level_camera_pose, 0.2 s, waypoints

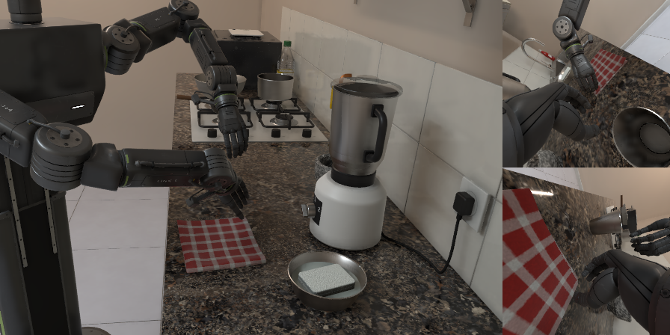R -5 533 968, 49 86 11, -22 0 98, 29, tips 12 18 104, 18 61 105, 3 60 105, -10 61 102, -23 63 91. L -36 440 1125, 13 99 2, -23 1 97, 30, tips 13 -18 104, 18 -61 105, 4 -61 105, -10 -61 102, -24 -63 92. Camera 569, 2 40 92, 100 -5 0
R499633492549586511478500598029t500500500i500500500m500500500r500500500l500500500 L491610531513599502477501597030t500500500i500500500m500500500r500500500l500500500

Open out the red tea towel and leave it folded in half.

R500634492550586512478500598030r500499500 L491610532513599503477500597030i500501500
